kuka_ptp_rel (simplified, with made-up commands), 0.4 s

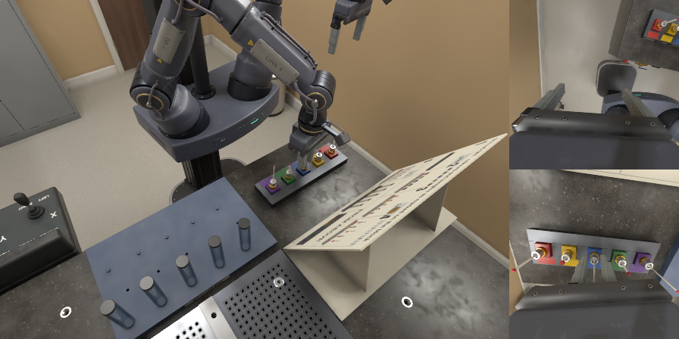R joints -41 45 -18 92 -7 53 27, 458 -7 66, 0 0 -100, 8 -100 0, 23. L joints -13 -10 -11 109 -22 82 5, 311 302 239, 0 0 -100, 0 -100 0, 110. Torso joints 495. Base. Camera 762 -464 664, -48 43 -77, 67 74 0

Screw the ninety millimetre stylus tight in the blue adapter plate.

R: PTP_REL {A1 7.41, A2 -1.05, A3 10.66, A4 -0.20, A5 -8.64, A6 1.49, A7 -41.34}
